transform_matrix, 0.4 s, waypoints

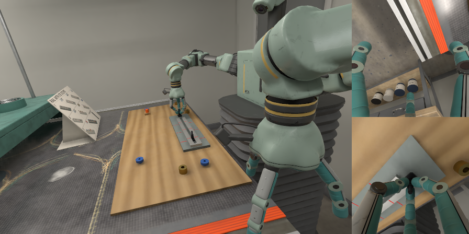R 356 -357 65, 0 0 -100, -97 -26 0, 7, tips 0 -11 146, 10 5 146, -11 6 146. L 345 462 176, 0 0 -100, 0 -100 0, 142, tips 0 82 147, 71 -41 147, -71 -41 147. Base. Camera 530 668 436, -14 -92 -36, -98 19 -12
right matrix: 0.260 -0.966 -0.002 0.356 -0.966 -0.260 0.001 -0.357 -0.002 0.002 -1.000 0.065; gripper: 0.007; thumb: 0.000 -0.011 0.146; index: 0.010 0.005 0.146; middle: -0.011 0.006 0.146
left matrix: 1.000 0.000 0.000 0.345 0.000 -1.000 0.003 0.462 0.000 -0.003 -1.000 0.176; gripper: 0.142; thumb: 0.000 0.082 0.147; index: 0.071 -0.041 0.147; middle: -0.071 -0.041 0.147
base: 0.000 0.000 0.000

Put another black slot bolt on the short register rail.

right matrix: 0.269 -0.963 -0.003 0.355 -0.963 -0.269 0.001 -0.359 -0.002 0.002 -1.000 0.053; gripper: 0.000; thumb: 0.000 0.001 0.139; index: -0.006 -0.004 0.136; middle: 0.004 -0.003 0.136
